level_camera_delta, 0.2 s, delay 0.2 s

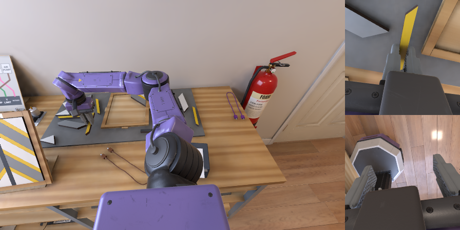R 348 448 -370, 0 100 0, 7 0 -100, 94. L -388 535 495, 0 100 0, 99 0 16, 12. Base. Head 86 45. Camera 594, 0 71 71, 100 0 0

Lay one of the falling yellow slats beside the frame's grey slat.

R500500500 L582487577500465500497 B500500500
